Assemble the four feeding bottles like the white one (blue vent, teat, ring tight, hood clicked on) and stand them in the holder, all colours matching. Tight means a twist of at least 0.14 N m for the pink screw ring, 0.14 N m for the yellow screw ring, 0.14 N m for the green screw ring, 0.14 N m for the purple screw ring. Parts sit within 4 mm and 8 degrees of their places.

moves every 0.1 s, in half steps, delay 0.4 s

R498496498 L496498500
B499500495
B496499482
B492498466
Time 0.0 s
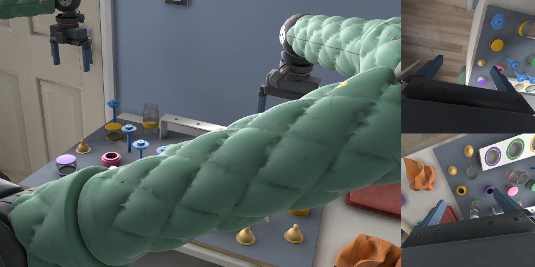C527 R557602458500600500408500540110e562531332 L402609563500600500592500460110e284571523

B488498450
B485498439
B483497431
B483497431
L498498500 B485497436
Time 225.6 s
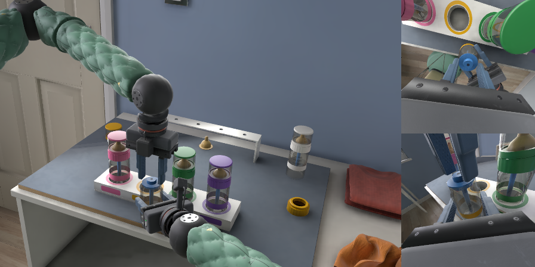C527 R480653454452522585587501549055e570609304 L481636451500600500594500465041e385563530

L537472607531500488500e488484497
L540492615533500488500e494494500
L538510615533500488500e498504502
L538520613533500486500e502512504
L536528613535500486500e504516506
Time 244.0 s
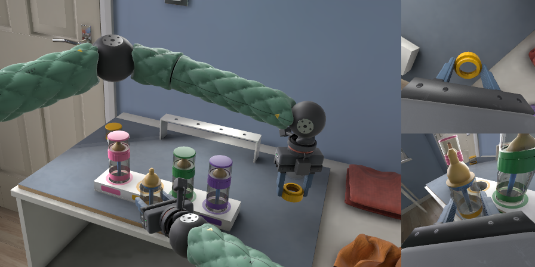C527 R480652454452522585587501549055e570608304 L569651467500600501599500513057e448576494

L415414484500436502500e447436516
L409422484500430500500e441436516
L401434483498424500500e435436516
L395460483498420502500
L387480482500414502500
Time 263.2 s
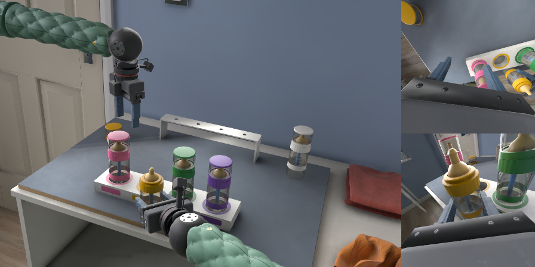C527 R479652454452522585587500549054e570609304 L456628510500600500567499426075e332566534

L459532595502470500500
L459532595500472500500
L462538588500474500500
L469544570502478500500
L483544539502486500500e506514504
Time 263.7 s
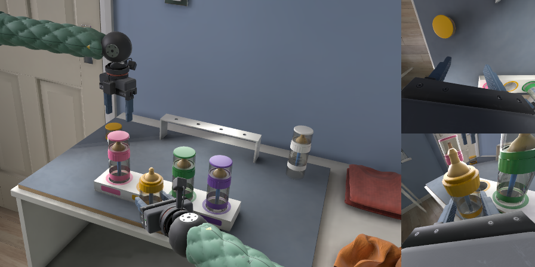C527 R479652454452522585587500549054e570609304 L446636533500600500583500444075e318574533

L495536514
L500522500
L500512498
L500502498
hold
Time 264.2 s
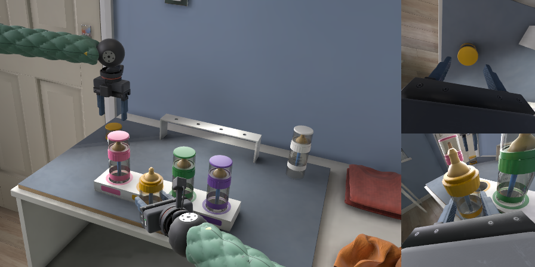C527 R479652454452522585587500549054e570609304 L436647555500600500593500464075e312580533

hold
L500496496
hold
L500496496
L502496494
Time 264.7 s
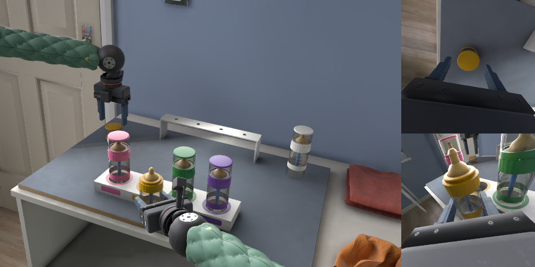C527 R479652454452522585587500549054e570609304 L436652556500600500594500465075e312581533

hold
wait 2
L500512496
L500530496
L500542496
L500536498
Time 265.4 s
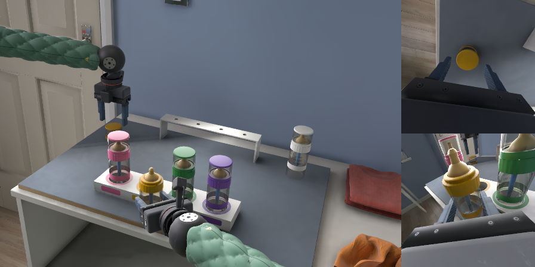C527 R479652454452522585587500549054e570609304 L436652555500600500594500465075e312581533

L500524498
L500510498
hold
hold
L500498498500500500474
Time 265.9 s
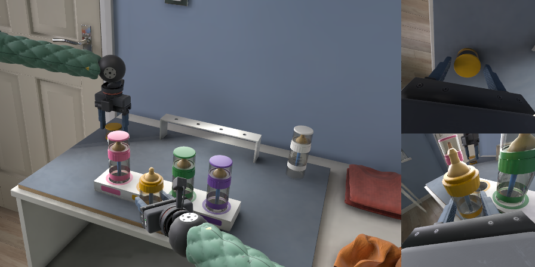C527 R479653454452522585587500549054e570609304 L437660555500600500594500465075e313584534

hold
hold
hold
hold
hold
L501476492500500500496e510486501
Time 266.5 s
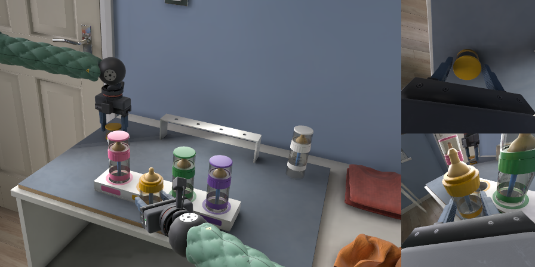C527 R479652454452522585587500549054e570609304 L437662555500600500594500465058e313584534

L505456484
L517438459
L527430434
L532430418
L536432410e540470505
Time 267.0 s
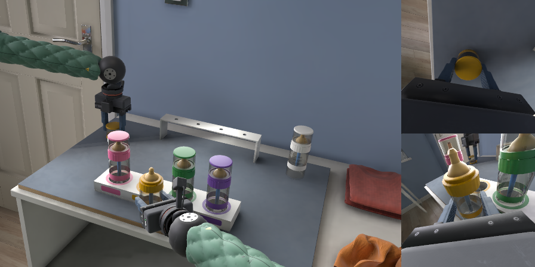C527 R479653454452522585587500549054e570609304 L437659555500600500594500465053e313583534

L536436410e548462503
L536434410
L534436412
L534434410
L536436410e558460500
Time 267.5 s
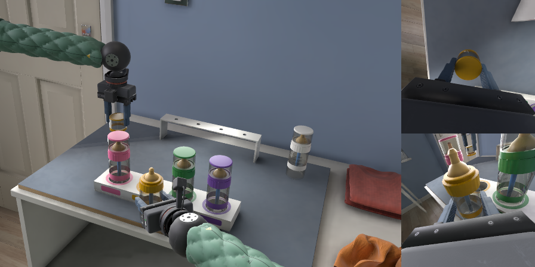C527 R479652454452522585587500549054e570609303 L445643537500600500594500465053e317577534

L536436412e558458498
L536438410e562458496
L534444408e567462495
L537454402e573462493
L539468400e579466491
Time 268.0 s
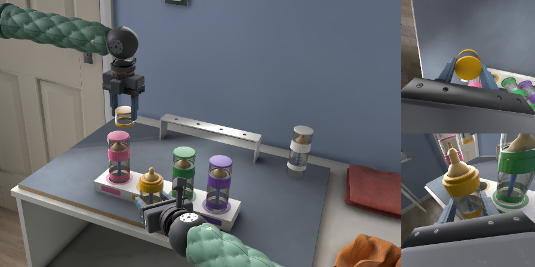C527 R479652454452522585587500549054e570609304 L454626514500600500594500465053e328567534

L541482397e585470492
L541494395e589474490
L541504395e595478487
L541508397e595482485
L541512397e599486483
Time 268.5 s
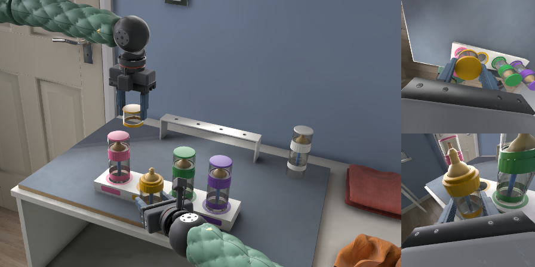C527 R480652454452522585587500549054e570609304 L465615490500600500594500465053e344555532

L539518398e600490479
L534532410e594500480
L525544432
L513546461
L503540484
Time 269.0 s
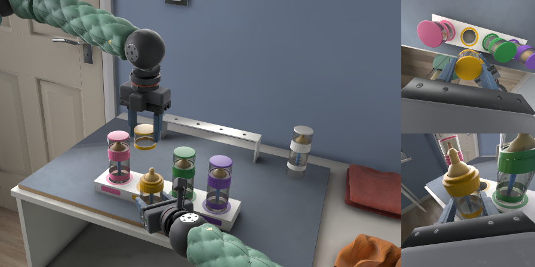C527 R480652454452522585587500549054e570609304 L475617466500600500594500465053e366548528

L496526498
L496512500500500500505
L498502500
hold
hold
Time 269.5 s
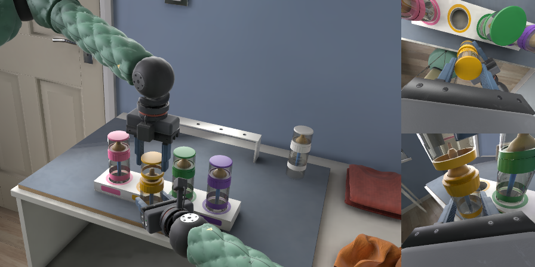C527 R480652454452522585587500549054e570609304 L481628451500600500594500465053e382549525

hold
hold
hold
hold
hold
hold
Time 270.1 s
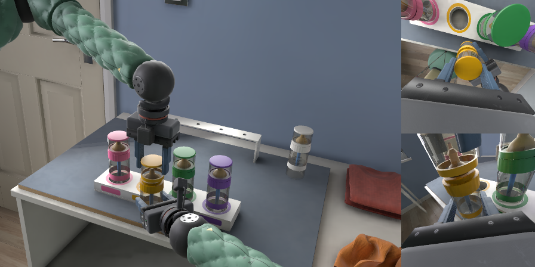C527 R480652454452522585587500549054e570609304 L482630450500600500594500465054e383550525

L494498502
hold
L494498502
hold
L498498500
hold
L498500500
L496504500
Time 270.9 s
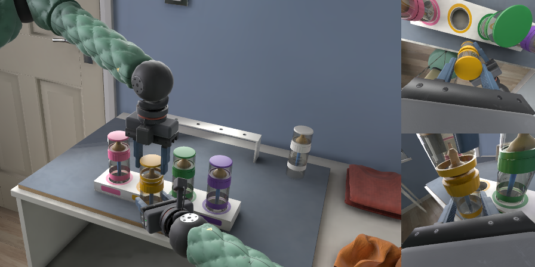C527 R480652454452522585587500549054e570609304 L481630451500600500594500465055e382550526

L494508500500510498500
L496506500500522498500e506514504
L498504500500532500500
L498502500500538500500
L498502500500538500500
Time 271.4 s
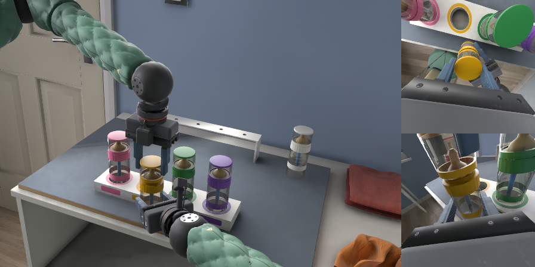C527 R480652454452522585587500549054e570609304 L481631451500600500594500465055e383551526

L496498500500538500500e506516504
L496498500500528500500
hold
hold
L498506500500500500490
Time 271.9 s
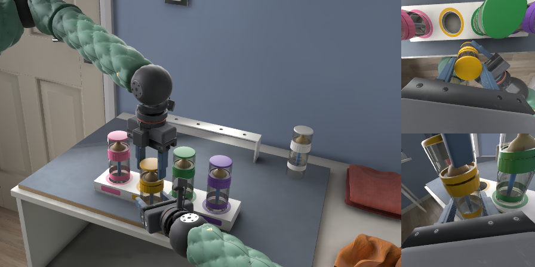C527 R480652454452522585587500549054e570609304 L481632451500600500579500439055e383554527

L498512500
L496516500
L496522500
L496526500
L496526500
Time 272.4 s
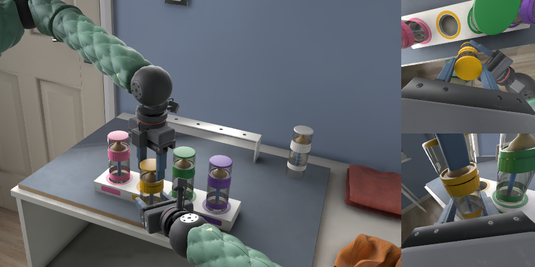C527 R480653454452522585587500549054e570609304 L481633451500600500573500432055e383555527

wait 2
R498496500500500500532 L496516500
L496504500
L496498500
R496496500 L496492500
L496488500
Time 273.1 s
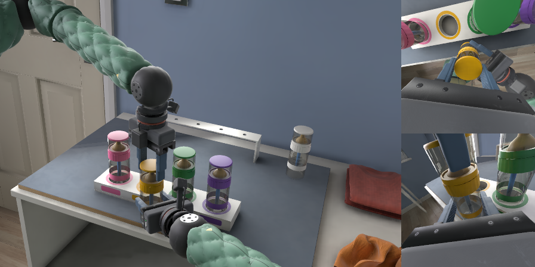C527 R480653454452522585587500549054e570609304 L481633451500600500573500431054e383556527

R496496500 L496486500
hold
L498494500
hold
hold
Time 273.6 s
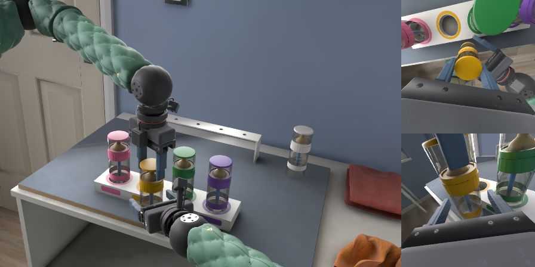C527 R480653454452522585587500549086e570609304 L481632451500600500573500431054e383555527

hold
L496474500e500490496
L496448502e492478493
L497418512500494500500e480468493
L494408526500486500500e470470494
L490436551500474500500e460484503
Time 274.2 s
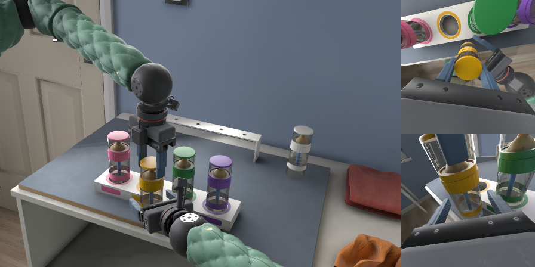C527 R480652454452522585587500549086e570609304 L481631451500600500573500432054e383555527

L487474571500464500500e453504513
L487516577500462500500e459520517
L489534575502464500500
L490536557502472500500
L491526537500480500500
